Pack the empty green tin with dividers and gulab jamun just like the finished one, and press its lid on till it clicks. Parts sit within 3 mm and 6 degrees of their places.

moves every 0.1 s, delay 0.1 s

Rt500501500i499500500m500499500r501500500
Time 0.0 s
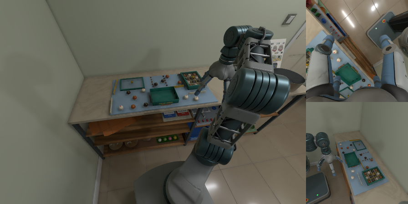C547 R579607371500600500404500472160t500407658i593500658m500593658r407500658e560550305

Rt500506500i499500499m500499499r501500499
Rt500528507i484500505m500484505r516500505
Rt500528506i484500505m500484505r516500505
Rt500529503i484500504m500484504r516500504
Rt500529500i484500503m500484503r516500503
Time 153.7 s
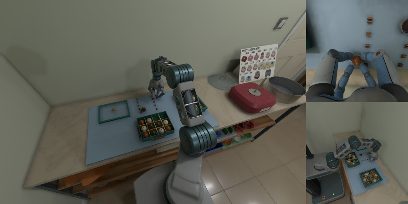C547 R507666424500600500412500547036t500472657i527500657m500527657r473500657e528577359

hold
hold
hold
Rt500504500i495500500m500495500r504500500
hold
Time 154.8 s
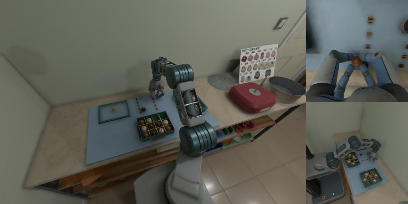C547 R507667424500600500412500547028t500476657i523500657m500523658r476500657e528578360

R500489500
R500482497
R501476491501500500500r503500499
R504474479501500499500
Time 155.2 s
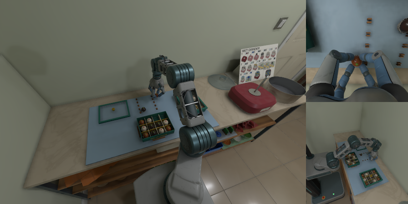C547 R507663424500600500412500547028t500476657i523500657m500523657r476500657e528576358

R507476467502500499500
R508484455502500499500e518473459
R510493447502500498500
R511498444502500498500
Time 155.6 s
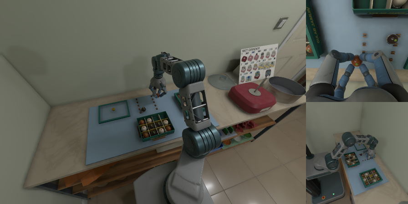C547 R509653411501600503412499547028t500476657i523500657m500523657r476500657e534565345

R510499443502500498500
R511500443502500499500
R511502445502500499500
R509508455
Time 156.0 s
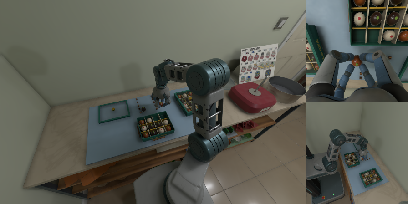C547 R514652386503600508412499547028t500476657i523500657m500523657r476500657e542555324

R506514468499500499500
R503518484
R501519495
R500515500
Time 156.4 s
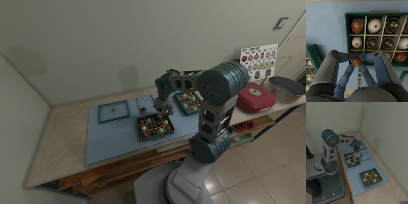C547 R517658372504599509412500547028t500476657i523500657m500523657r476500657e546552316

R499510501
hold
R500501500
hold
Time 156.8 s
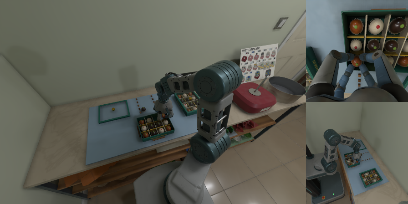C547 R516662372504600509412500547028t500476657i523500657m500523657r476500657e544553319

hold
Ri497500498m500497498
Rt500501500i499500500m500499500r501500500
Rt500499500i501500500m500501500r499500500
Rt500498500i502500500m500502500r498500500
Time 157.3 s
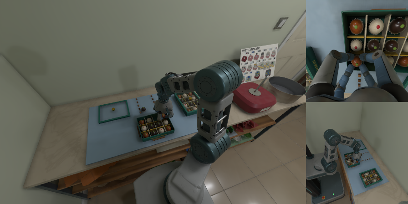C547 R517662372504600509412500547029t500476657i523500657m500524657r476500657e544553318

hold
Ri502500500m500502500
hold
hold
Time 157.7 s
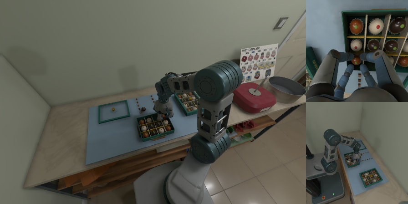C547 R517662372504600509412500547032t500474657i525500657m500525657r474500657e544553318

R500493500t500499500i502500500m500501500r499500500
R498486501m500501500
R485484508r499500500
R471488516498500501500t500499500
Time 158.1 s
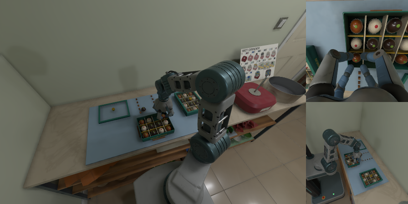C547 R515658373504600509412500547035t500473657i527500657m500527658r473500657e545553317

R458494523496500502500
R451498527496500502500
R451501527496500502500
R455504524496500502500
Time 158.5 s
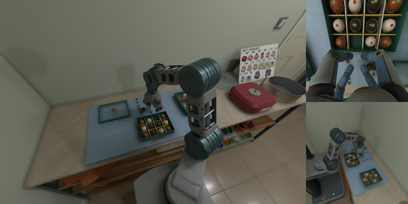C547 R497656382502600503412500547036t500472657i528500657m500527658r473500657e535555327

R466506519498500502500e477516524
R476508513
R486508507500500501500
R492507504
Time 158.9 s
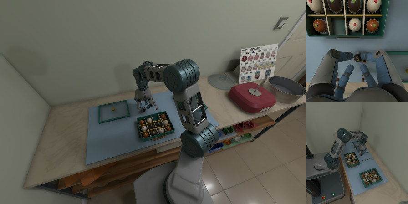C547 R484659390500600500412500547036t500472657i528500657m500527658r473500657e523562338

hold
R500501500
hold
hold
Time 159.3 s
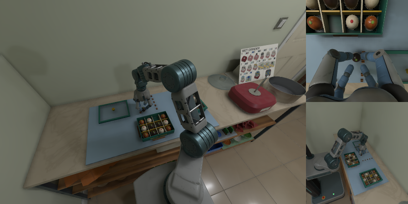C547 R482661390500600500412500547036t500472657i528500657m500527658r473500657e522563339

R501504500
R502509500
R501512500
R500512500
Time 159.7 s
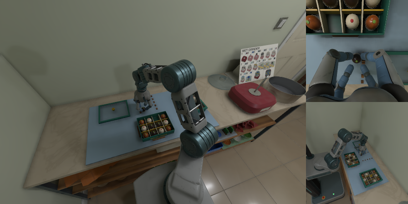C547 R483663390500600500412500547036t500472657i528500657m500527658r473500657e522564340

R500509500
R500506500
R500503500
hold
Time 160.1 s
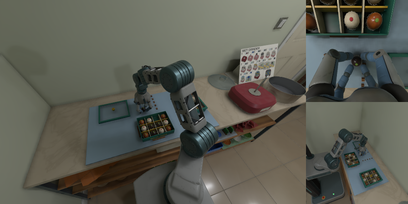C547 R483666390500600500412500547036t500472657i528500657m500527658r473500657e521565341

hold
Rt500504500i495500500m500495500r505500500
hold
Rt500504500i495500500m500495500r505500500
Rt500499500i499500500m500499500r501500500
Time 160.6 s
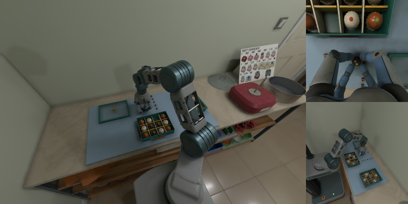C547 R483667390500600500412500547029t500476657i524500658m500524658r476500658e521565341

Rt500502499i495500498m500495498r505500498
hold
hold
R500495500
R501489500
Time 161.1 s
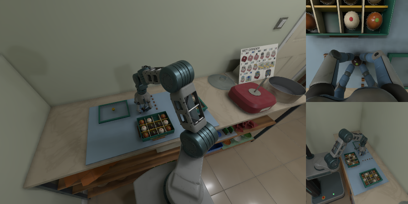C547 R483667390500600500412500547029t500476657i524500658m500523658r476500658e521565341

R503480497501500500500
R507474493502500501500
R517473483503500501500
R528477473504500501500
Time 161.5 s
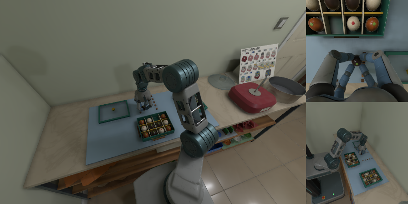C547 R484661389500600501412499547029t500476657i524500658m500523658r476500658e524561337

R537485465505500502500
R540495462505500502500
R536506467504500501500
R526515475
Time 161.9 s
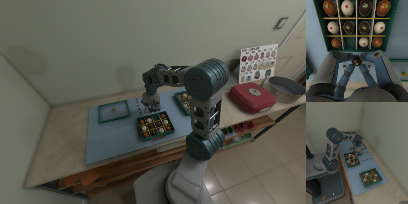C547 R498653376496600509412493546029t500476657i524500657m500523658r476500658e540553320

R514520486
R504520496
R500516500
R500510500
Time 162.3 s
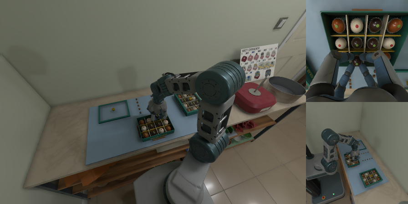C547 R505659369496599511412491546029t500476657i524500657m500523658r476500658e544552316

R500504500
hold
hold
R500501500
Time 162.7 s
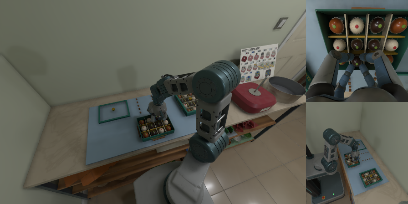C547 R506663369496599511412492546029t500476657i523500657m500523658r476500658e543553317

Ri497500499m500497499r503500499
Rt500501500i499500500m500499500r501500500
Rt500499500i501500500m500501500r499500500
Rt500498500i502500500m500502500r498500500
